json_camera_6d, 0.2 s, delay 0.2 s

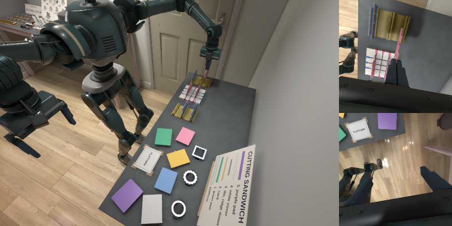R -326 65 452, 0 67 74, -43 67 -60, 110. L 234 -279 983, 1 67 74, 91 31 -29, 1. Base. Camera 1513, 0 -67 -75
{"right": {"position": [-0.326, 0.065, 0.452], "rotation": [0.904, 0.321, -0.282, -0.427, 0.672, -0.605], "gripper": 0.110}, "left": {"position": [0.234, -0.279, 0.983], "rotation": [0.422, -0.676, 0.605, 0.907, 0.310, -0.286], "gripper": 0.001}, "base": [0.000, 0.000, 0.000]}

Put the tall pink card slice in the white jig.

{"right": {"position": [-0.326, 0.065, 0.452], "rotation": [0.904, 0.321, -0.282, -0.427, 0.673, -0.605], "gripper": 0.110}, "left": {"position": [0.168, -0.232, 0.942], "rotation": [0.422, -0.675, 0.606, 0.907, 0.313, -0.284], "gripper": 0.000}, "base": [0.000, 0.000, 0.000]}
